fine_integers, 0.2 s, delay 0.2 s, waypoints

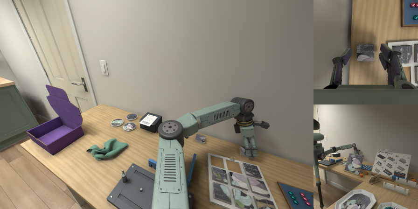R 831 -194 53, 3 -42 -91, -100 -7 0, 76. Base. Camera 237 42 526, 78 41 -47, 46 -89 0
83058,-19422,5299,20538,-19233,4509,7616,0,0,0

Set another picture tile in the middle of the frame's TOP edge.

83012,-19333,4799,20575,-19251,4584,7615,-4,-28,-2
